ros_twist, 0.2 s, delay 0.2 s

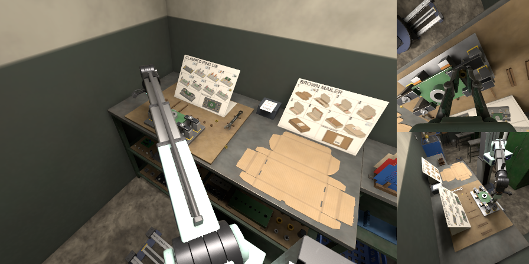R 705 -480 131, 0 0 -100, 88 -48 0, 16. Base. Camera 1 102 792, 41 -59 -70, -83 -56 0

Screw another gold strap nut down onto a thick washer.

twist: {linear: {x: -0.001, y: 0.001, z: -0.002}, angular: {x: 0.00, y: 0.00, z: -2.13}}
gripper: {position: 0.010}
cmd_vel: {linear: {x: 0.000, y: 0.000}, angular: {z: 0.00}}
